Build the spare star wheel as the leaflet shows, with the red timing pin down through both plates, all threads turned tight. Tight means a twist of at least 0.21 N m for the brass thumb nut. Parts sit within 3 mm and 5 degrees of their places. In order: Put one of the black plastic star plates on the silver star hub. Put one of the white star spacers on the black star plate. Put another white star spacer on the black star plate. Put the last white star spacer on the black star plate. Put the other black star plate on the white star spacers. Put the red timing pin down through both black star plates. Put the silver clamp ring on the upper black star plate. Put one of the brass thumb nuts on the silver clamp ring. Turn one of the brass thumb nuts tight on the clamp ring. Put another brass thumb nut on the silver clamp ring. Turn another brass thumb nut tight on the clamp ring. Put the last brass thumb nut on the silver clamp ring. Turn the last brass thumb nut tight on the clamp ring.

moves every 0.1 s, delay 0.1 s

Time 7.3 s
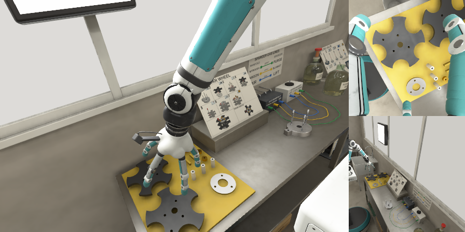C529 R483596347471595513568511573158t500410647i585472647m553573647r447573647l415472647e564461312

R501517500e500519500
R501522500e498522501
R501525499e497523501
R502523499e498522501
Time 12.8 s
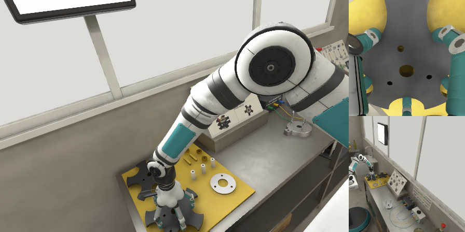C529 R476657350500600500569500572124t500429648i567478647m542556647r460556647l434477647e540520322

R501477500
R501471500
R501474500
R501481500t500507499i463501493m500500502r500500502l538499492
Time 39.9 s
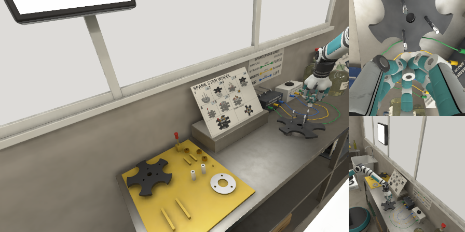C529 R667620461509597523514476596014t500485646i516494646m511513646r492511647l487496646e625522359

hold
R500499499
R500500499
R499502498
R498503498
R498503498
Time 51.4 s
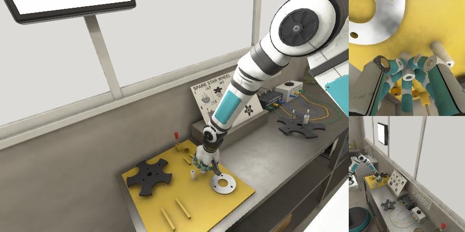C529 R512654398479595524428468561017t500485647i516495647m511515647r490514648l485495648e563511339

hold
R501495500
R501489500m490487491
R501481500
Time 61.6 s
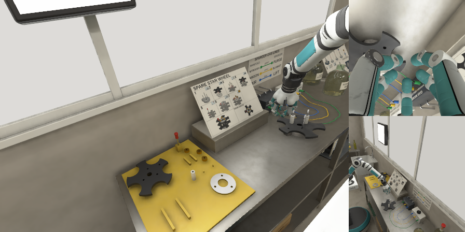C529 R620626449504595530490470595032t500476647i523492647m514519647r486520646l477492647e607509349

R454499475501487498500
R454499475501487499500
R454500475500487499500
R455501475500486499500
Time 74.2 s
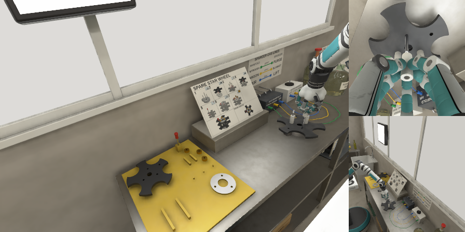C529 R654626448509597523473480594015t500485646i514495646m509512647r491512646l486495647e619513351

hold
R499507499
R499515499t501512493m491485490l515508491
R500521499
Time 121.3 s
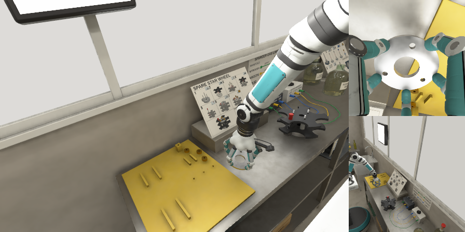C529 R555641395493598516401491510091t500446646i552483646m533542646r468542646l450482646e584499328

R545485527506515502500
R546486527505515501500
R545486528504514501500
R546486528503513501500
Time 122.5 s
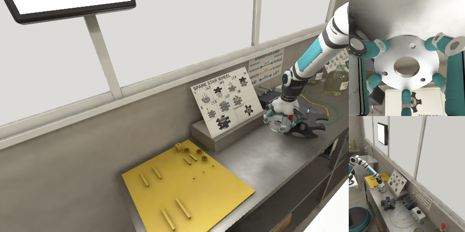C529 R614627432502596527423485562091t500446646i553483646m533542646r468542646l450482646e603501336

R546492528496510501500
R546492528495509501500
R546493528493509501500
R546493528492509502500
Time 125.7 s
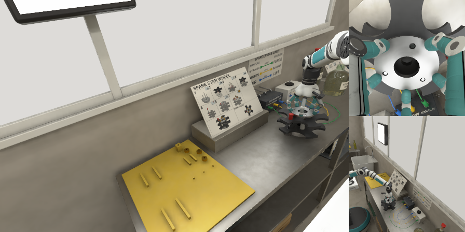C529 R656632459500600500444500583091t500446646i552483646m533542646r467542646l450482646e625534368

R499508499
R500505499500500500500
hold
hold
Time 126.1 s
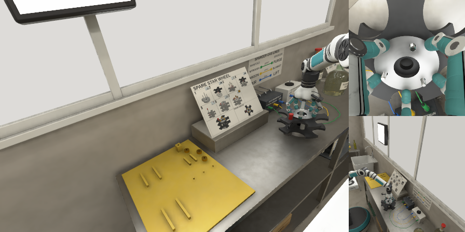C529 R656636459500600500444500583091t500446646i552483646m533542646r467542646l450482646e625536369

hold
R499498498t500524494i459513485m474468485r525468486l539514485
Rt500512498i476508495m485482495r514482495l522508495
R500497499t500497500i498501500m499501500r501501500l499501500
R500496499t500491500i507498500m504508500r496508500l491498500
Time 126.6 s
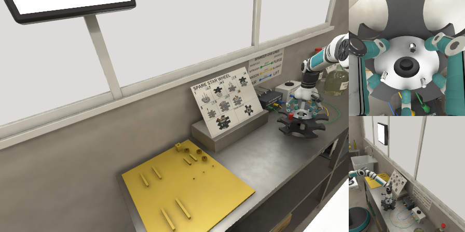C529 R656636459500600500444500583091t500446646i552483646m533542646r467542646l450482646e625536369

Rt500490500i508497500m505510500r495510500l489498500
Ri509497500
Rt500498500i504498500m502504500r498504500l496499500
Ri501500500r499500500
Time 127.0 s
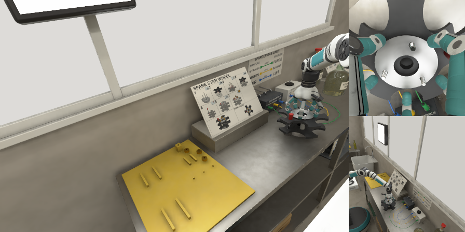C529 R656636459500600500444500583110t500437646i560481647m537551646r463551646l440481646e625536369

Rr500499500
Ri499500500
R500496498t500502500i498500500m499498500r502498500l502501500
R500487498t500506500i495501500m497495500r504495500l506502500
R498477498501499500500t500509500i492503500m495493500r505493500l509503500
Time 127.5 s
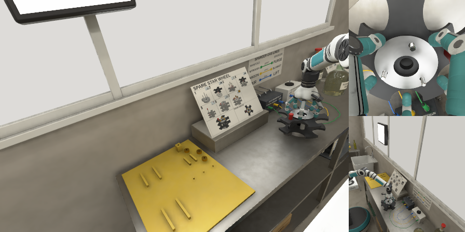C529 R656635459500600500444500583108t500438646i559481647m537550646r464550646l440481646e625535369

R487472495503495499500t500511500i490504500m494491500r506491500l511503500
R474472490506490498500t500511500i489504500m493491500r507491500l511503500
R461482486510484496500t500511500i489504500m493490500r507490500l511503500
R452493483512480496500t500511500i488503500m493490500r507491500l511504500
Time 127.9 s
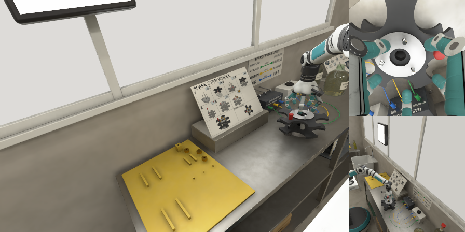C529 R651625457501600505438497578088t500449646i550484647m531542646r469542646l450484646e621526363

R448500481512479496500t500511500i488504500m493490500r507491500l511504500
R449501482510479496500t500511500i488504500m493490500r507491500l511504500
R449502482508478496500t500511500i489504500m493491500r507491500l511503500
R449503482506478496500t500502501i498501500m499499500r501498500l502500500
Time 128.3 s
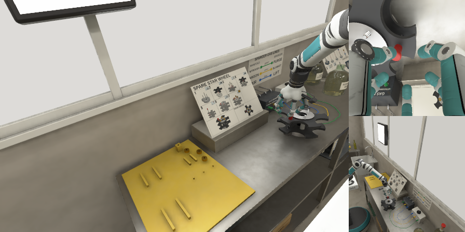C529 R629624451503597523417490554061t500462646i537488647m523531647r477532646l463488646e610511351

R449504482504478496500t500508497i487504495m492489495r507489496l513504496
R450504482503477496500t500501500i498500500m499499500r500499500l501500500
R450504482503477496500t500504501i496501501m498497501r502497501l503501501
R450505483502477496500t500500501i499500500m500500501r501499500l501501500
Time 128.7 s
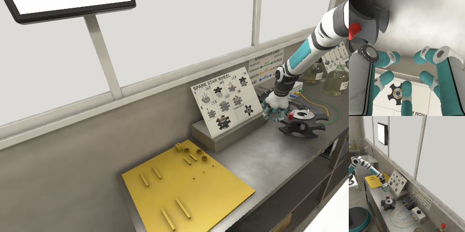C529 R607626443501595530403494523042t500470645i527491645m517523644r483523645l473491645e602505343

R450506483502477496500t500515493i480507490m488483490r513483490l521507490
R450506483502477496500t500501500i499500500m499499500r500500501l501500500
R450506483501477496500t500504499i496502499m497496498r502497499l504501499
R450507483501477497500t500492504i510497505m506508505r494508505l490497505
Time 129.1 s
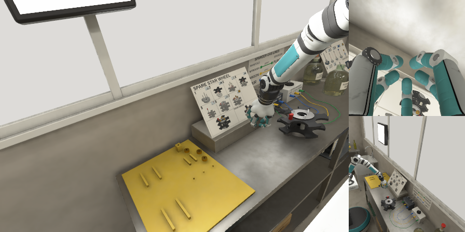C529 R585629436496594533401500488024t500479643i517494641m511515641r489515641l482494641e595503339

R450509484500477497500
R451509484500477497500
R451509484501476497500i503499501
R451510483501476497500
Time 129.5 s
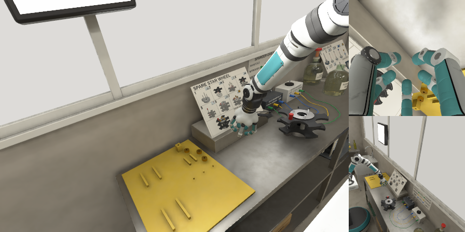C529 R563633430491595531411506455040t500471646i526492646m516522646r483523646l474491646e588503339

R451511484502477496500
R451511484502477496500
R451511484502477497500
R453511484503478497500
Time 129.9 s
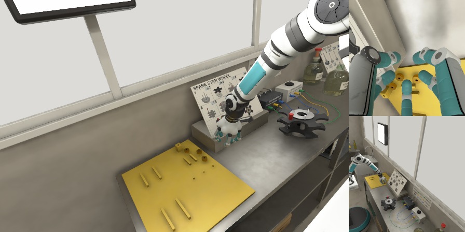C529 R541638422486595529433513427042t500471647i527491646m517523646r483523646l473491646e580505340

R458511485503480497500
R464509488502483498500
R474507491502488499500
R484504494501492500500
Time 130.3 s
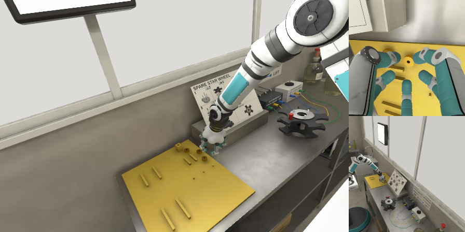C529 R520643416482594528461519410042t500471647i527491646m517523646r483523646l473491646e570509341

R493501497501496500500
hold
R501499500
hold
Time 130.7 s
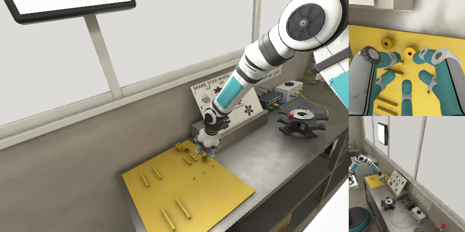C529 R517644415481594528465520408042t500471647i527491646m517523646r483523646l473491646e569510341

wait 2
R502499500
R503500500
hold
R502499500
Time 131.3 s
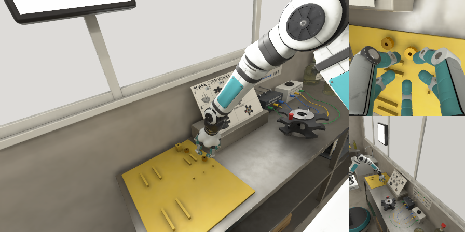C529 R517644415481594528465520408042t500471647i527491646m517523646r483523646l473491646e569510341

hold
hold
R500502501497500498500
R499507503494500496500
R497512505490500494500
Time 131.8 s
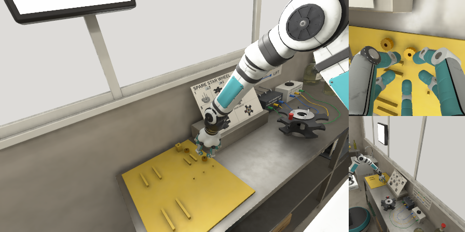C529 R517645415482595527465519408042t500471647i527491646m517523646r483523646l473491646e568510342

R496514506487500492500
R497515507486500491500
R497516506488500491500
R498518504491500494500
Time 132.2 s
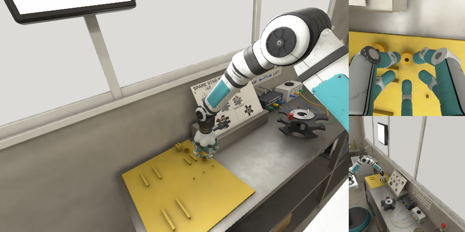C529 R516651417493599510467507406042t500471647i527491646m517523646r483523646l473491646e563519350

R499519502494500496500
R501516501
R501511500
R501505500
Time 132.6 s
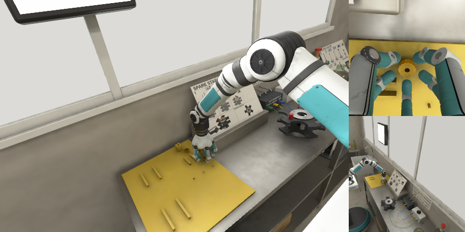C529 R515659419500600500467500406042t500471647i527491646m517523646r483523646l473491646e559528356

hold
R501499500
hold
Rt500502500i499500500m499499500r501499500l501500500
Rt500505500i496501500m497496500r503497500l504501500
Rt500509500i492502500m495494500r505494500l507502500
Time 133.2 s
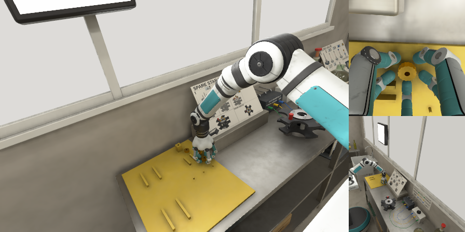C529 R515661419500600500467500406041t500472647i527491646m517523646r483523646l473491646e558529357

Rt500511500i490503500m494492500r506492500l510503500
Rt500503499i496501499m498497499r502497499l503501499
Rt500506497i491503496m494492496r505492496l509503496
Rt500509495i488504493m492488493r508489493l512504493
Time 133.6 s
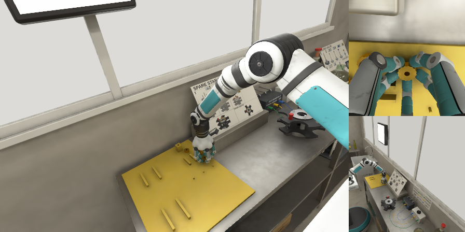C529 R515661419500600500467500406026t500479647i520493646m513517647r487518646l480493646e558529357

Rt500510495i487505493m491488492r509488493l513504493
R501498500m492489493
R501491500i488504494
R501484500
R501478499
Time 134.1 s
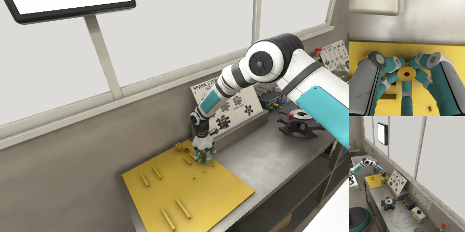C529 R515660419500600500467500406023t500481646i518494645m512516646r488516645l481494645e559528356

R501477499
R501481499
R502487499
hold
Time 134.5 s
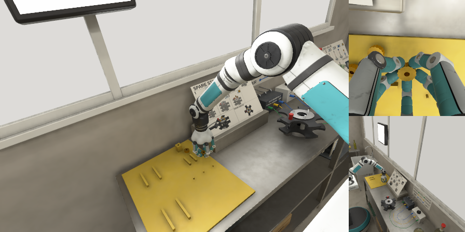C529 R515651419500600500467500406023t500481646i518494645m512516646r488516645l481494645e561524353

R501497500
hold
hold
R510492502501501501500
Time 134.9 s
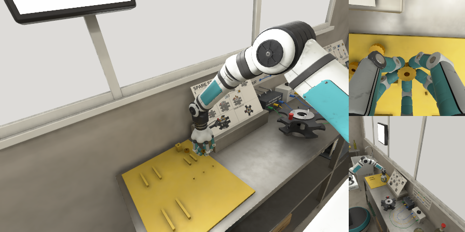C529 R515649419500600500467500406023t500481646i518494645m512516646r488516645l481494645e561523353

R520484505503502502500
R532475508506503503500
R540470509508503503500
R544469510508503503500
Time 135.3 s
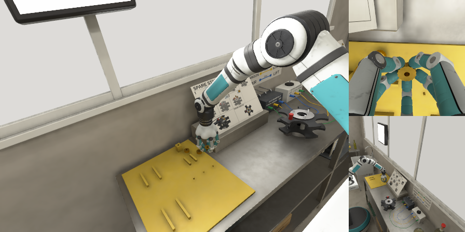C529 R523644421497600505464503407023t500481646i518494645m512516646r488516645l481494645e567517350

R545471511507503503500
R546473511507504502500
R546474511507504501500
R548477512507504501500
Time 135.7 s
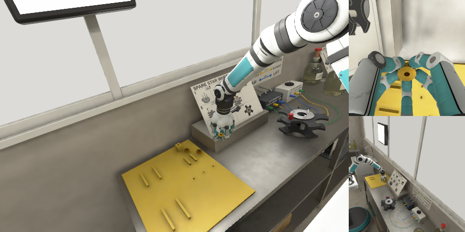C529 R544630427493598518459513410023t500481646i518494645m512516646r488516645l481494645e582505340

R549480513506504501500
R550484513505505500500
R551487513505505499500
R551490513504505499500
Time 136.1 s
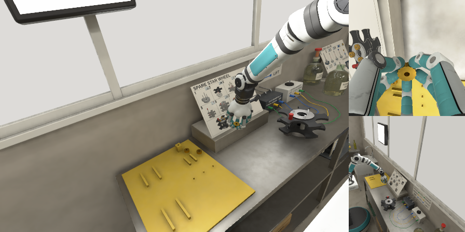C529 R562623432493596526453520414023t500481646i518494645m512516646r488516645l481494645e589502337

R551491513503504498500
R552492513502504498500
R552492513501505498500
R552493513500505498500r508490493l511504494
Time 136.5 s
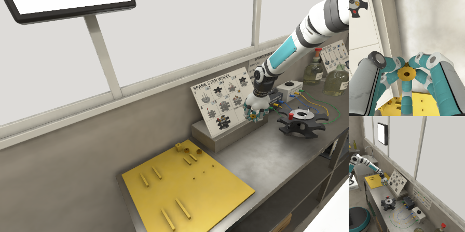C529 R585619438497595531448524418023t500481646i518494645m512516646r488516645l481494645e595501336

R551494513500504498500
R551494514499504498500
R552494514498504498500
R552495514497503498500
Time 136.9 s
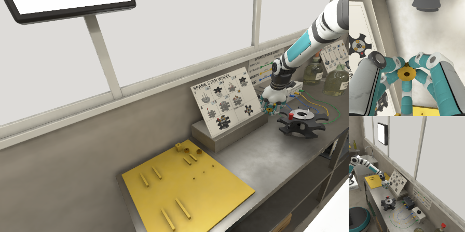C529 R607617444501595530444525421023t500481646i518494646m512516646r488516645l481494645e602503339

R552496513496503499500
R552498513495503499500
R552500514495503499500
R551502514493503500500
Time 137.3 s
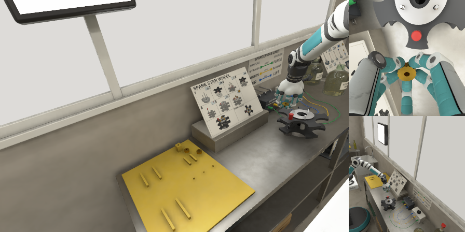C529 R630615451503597524440521422023t500481646i518494646m512516646r488516645l481494645e610508347

R551504513492502501500
R550508513491502501500
R547510513490502502500
R540513511491501502500
